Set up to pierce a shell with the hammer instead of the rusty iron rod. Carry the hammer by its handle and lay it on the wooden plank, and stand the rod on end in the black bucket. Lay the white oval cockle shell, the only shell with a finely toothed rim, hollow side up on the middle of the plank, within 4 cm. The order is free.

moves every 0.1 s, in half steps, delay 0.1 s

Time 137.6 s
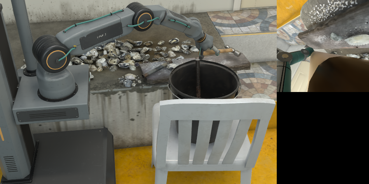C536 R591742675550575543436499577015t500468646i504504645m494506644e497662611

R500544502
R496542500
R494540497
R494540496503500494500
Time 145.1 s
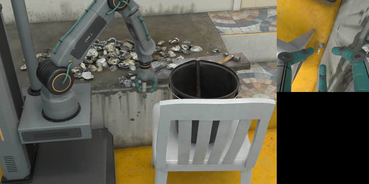C536 R503770626500600500512500599047t500469647i528515647m473516647e474637604

R500552500e500554500
R500552500e500554500
R500552498e500554500
R500552498e500554500
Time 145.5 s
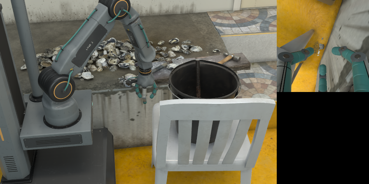C536 R503779626500600500512500599047t500469647i528515647m473516647e474647604

R498550498e500552500
R498548500e498550500
R500548500e498550500
R500550500e498552500
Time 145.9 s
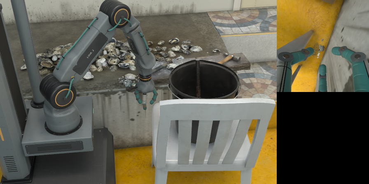C536 R503788626500600500512500599047t500469647i528515647m473516647e474655604

R500552500e500554500
R500550500e500552500
R500544500e498548498
R500534498e494540496
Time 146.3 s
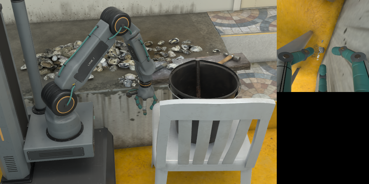C536 R503797626500600500512500599047t500469647i528515647m473516647e473664604

R500522498e494528496
hold
hold
hold
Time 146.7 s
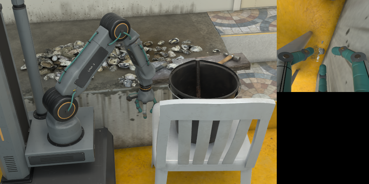C536 R503801626500600500512500599047t500469647i528515647m473516647e473670604

R502524502t500498500i501501500m498501500
R505548506502500500500t500486500i512507500m488507500
R509576507502498498500t500485500i513508500m487508500
R516592505
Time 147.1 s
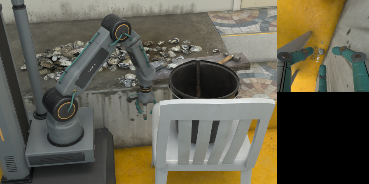C536 R504805626500600500512500599053t500465647i530517647m470517647e474672605

R518602506502498496500
R520606506
R519606508503500494500
R521608510504498494500
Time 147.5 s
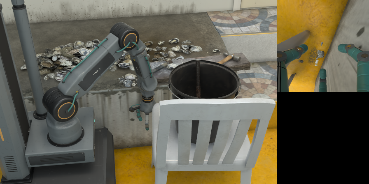C536 R507821628501600501511499599077t500454647i540523647m460523647e482685610

R525606512507498493500
R531606515507498491500
R539604517507498489500
R547602518509498485500
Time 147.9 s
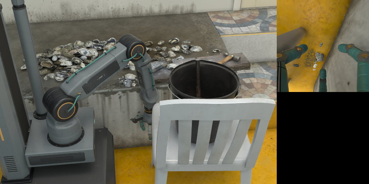C536 R511840630504600504510496599077t500453647i541523647m460523647e489702614

R557600519510498481500
R565594518510498477500
R575576516509500471500
R583556515509500465500
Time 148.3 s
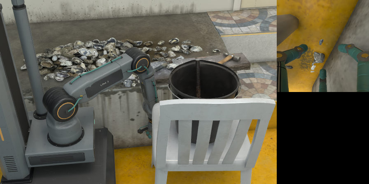C536 R520857633513599509508490599077t500453647i541523647m460523647e494720616

R587536511505502462500
R588524507503502462500
R586514505501502460500
R584508501501502460500
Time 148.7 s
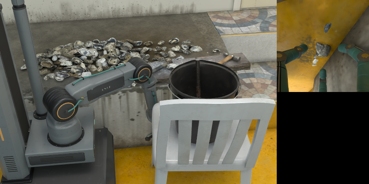C536 R535866636532594512506485599077t500453647i541523647m460523647e496731615

R582504501501502460500
R580502501501502462500
R572500502501502464500
R562498501501502468500
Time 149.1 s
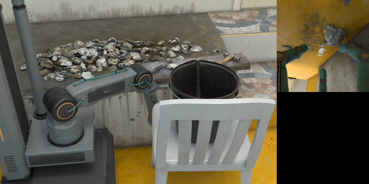C536 R549867636552585512503484599077t500453647i541523647m460523647e496739615

R542496502500502478500
R522496502501502486500
R508496501
hold
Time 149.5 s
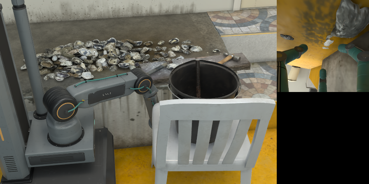C536 R558867636563576512502483599077t500453647i541523647m460523647e496745614

hold
hold
R500500500
R500504500
R500510502
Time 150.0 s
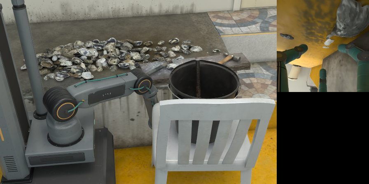C536 R558867636564576512502483598077t500453647i541523647m460523647e496745614

R502512502
R500512500
R500510498
R498508496498500502500
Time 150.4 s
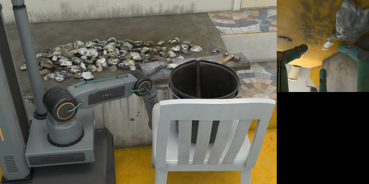C536 R558870636564576512502483598077t500453647i541523647m460523647e495748614

R497502494
R495498492496502504500
R495496490496502504500
R495496490494502503500
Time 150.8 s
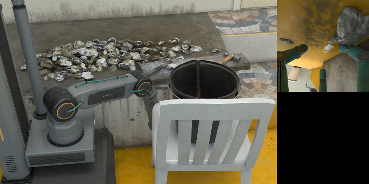C536 R557870635563577510503484599077t500453647i541523647m460523647e495748614

R495498490496502504500
R493498489496502504500
R493498487496502504500
R497498490496500502500
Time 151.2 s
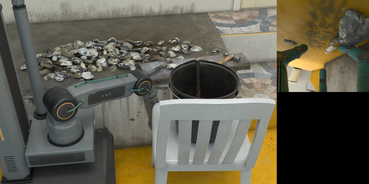C536 R556870633562578508504487599077t500453647i540524647m460523647e496747614

R502496496496500498500
R508496501498500496500
R510496503501500494500
R510496503503500494500
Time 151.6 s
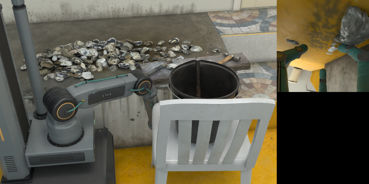C536 R557870633563578506504489599077t500453647i541523647m460523647e496747614

R510496503503500492500
R512496501
R512496499501500492500
hold
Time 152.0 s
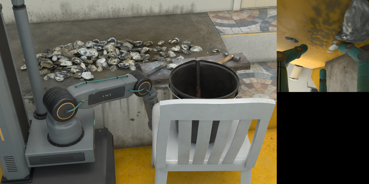C536 R559870633565575507504488599077t500453647i541523647m460523647e495748614

hold
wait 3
R500500500
R502502500
R500504500
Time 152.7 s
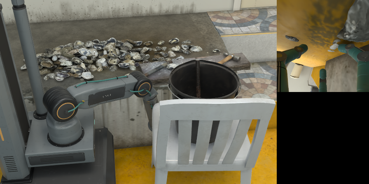C536 R560870633567574507503488599077t500453647i541523647m460523647e495749614

R500504500
R500504500
R500504500
R500498500
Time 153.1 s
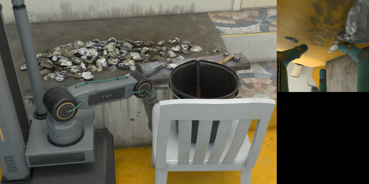C536 R560871633567574507503488599077t500453647i540523647m460523647e495750614

hold
hold
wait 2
Ri502501500
hold
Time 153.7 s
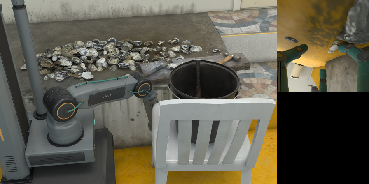C536 R560871633567574507503488599077t500453647i540523647m460523647e495750614

R500498496498500498500
R501496494
R503496494498502496500
R506496497
R508498501501500494500i501499500
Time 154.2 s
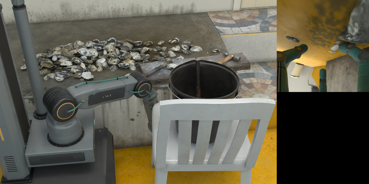C536 R560870632568573506504488599078t500453647i541525647m460523647e495750614

R508498501
R504498500500500496500i500499500
hold
hold
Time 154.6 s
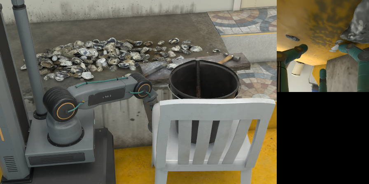C536 R561870632569572506503488599078t500453647i541524647m460523647e495751614

R498498500500500500500
R496498500500500502500
R494498499500500504500
hold
hold
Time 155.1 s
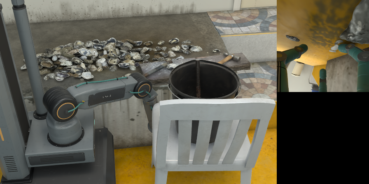C536 R561870632569572506504488599078t500453647i541523647m460523647e495751614

R498498496498500500500i499500500
R501498494496502500500
R501498492
R501496492496502500500
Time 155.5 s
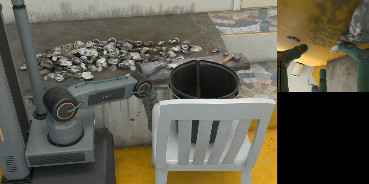C536 R560870632568573505504489599077t500453647i541523647m460523647e495750614

R499496490496502500500
R501496490496502500500
R501496490496502500500
R501496490496502500500
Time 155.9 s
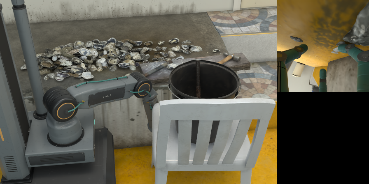C536 R560870630568573503505492600077t500453647i540523647m460523647e495750614

hold
hold
R500498498498500500500
hold
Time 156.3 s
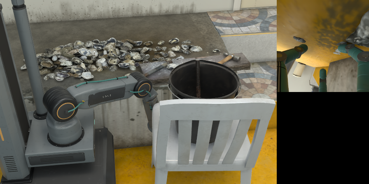C536 R560870629568573501506494600077t500453647i540523647m460523647e495750614

hold
hold
hold
R500498496
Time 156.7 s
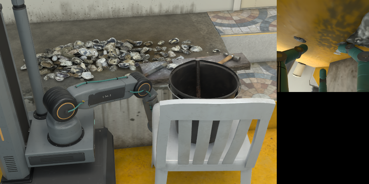C536 R560870629568573500506494600077t500453647i540523647m460523647e495750614

R501496492498502500500
R501496490496502500500
R501496492494502499500
R498496496498500500500
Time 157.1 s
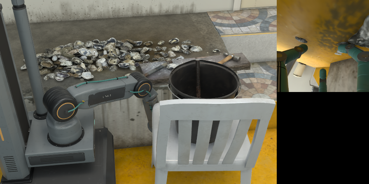C536 R560870628568573499506495600077t500453647i540523647m460523647e495750614

R498498502
R497498506504500502500
R497498510504498502500
R497498510506498503500
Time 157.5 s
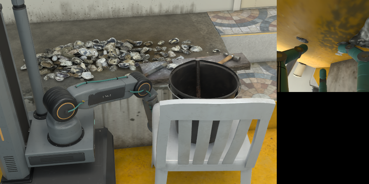C536 R560870628568573498506496600077t500453647i540523647m460523647e495750614

R497498510
R497498510506498503500
R495498508
R495498508504498502500
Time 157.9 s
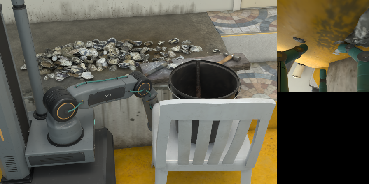C536 R560870629567574501506493600077t500453647i540523647m460523647e495749614

R495498508504500504500
R495498508504500504500
R494498505504498504500
R496498504
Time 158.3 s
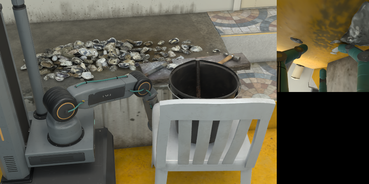C536 R559870631566575503505491599077t500453647i540523647m460523647e495749614

hold
R496498498500500502500
R494498496498502504500
R493498493
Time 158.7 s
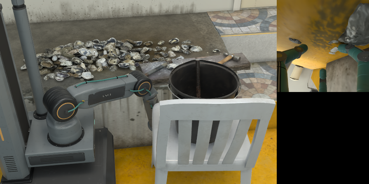C536 R558870631565576504504491599077t500453647i540523647m460523647e495748614

R491498493497502506500
R491498493
R493496493496502506500i501500500
R493498491
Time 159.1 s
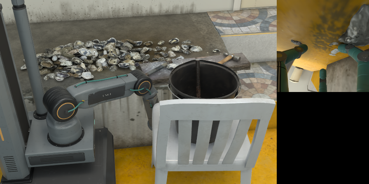C536 R557870630563578502506492600077t500453647i540523647m460523647e496747614

R493498493496500506500
R491498491496500506500
R491498491496502506500
R491498491
